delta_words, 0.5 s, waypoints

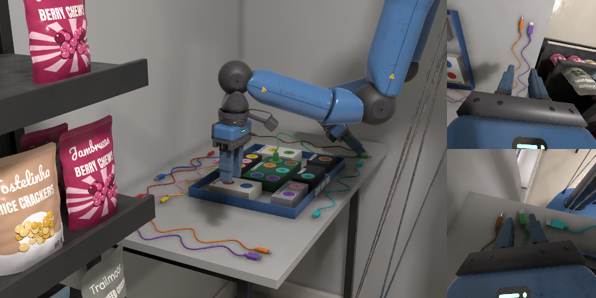R 453 633 1838, 71 70 -3, -6 1 -100, 33. L 12 479 1218, -5 100 0, -49 -3 -87, 32. Base. Camera 1468, 0 33 95, 100 1 0

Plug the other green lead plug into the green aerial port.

R right 6 down 15 near 1 tipnear 1 tipright 2 L right 0 B500500500
